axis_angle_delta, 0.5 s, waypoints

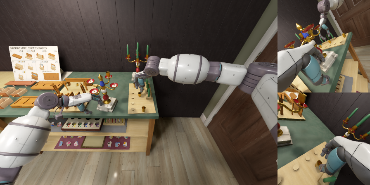R 781 -297 91, 0 0 -100, 100 3 0, 31, tips 21 32 153, 34 83 155, 9 84 154. L 770 40 42, 13 -34 -93, -30 88 -36, 61, tips 22 -17 153, 30 -99 155, 6 -99 154. Base. Head -24 40. Camera 218 -35 561, 70 -32 -64, -41 -91 0

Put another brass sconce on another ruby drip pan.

right position: 0.1 0.2 -2.4; rotation: -0.32 0.95 0.02 0.1; gripper: 3.1; thumb: 0.0 0.0 0.0; index: 0.0 0.0 0.0; middle: 0.0 0.0 0.0
left position: -0.1 0.1 -1.6; rotation: 0.75 0.66 -0.04 2.6; gripper: 4.6; thumb: 0.0 0.1 0.0; index: 0.0 0.0 0.0; middle: 0.0 0.9 0.0
base: 0.0 0.0 0.0
